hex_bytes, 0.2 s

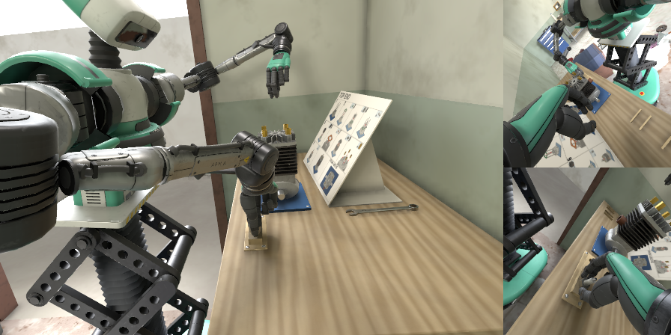R -21 313 557, 0 100 0, 1 0 100, 19, tips 15 31 123, 23 64 125, 6 65 124, -10 40 65, -21 39 59. L 77 65 1024, 0 100 0, 34 0 94, 20, tips 15 -30 124, 24 -65 126, 7 -64 125, -10 -40 66, -21 -39 59. Base. Camera 347, -3 30 95, 100 9 0

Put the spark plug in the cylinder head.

800800800800800800CAB7F572B83380486A82480981F82280080281A7FD800812800800800800800800CAA800800800800800800800800800800800800800800800800800800
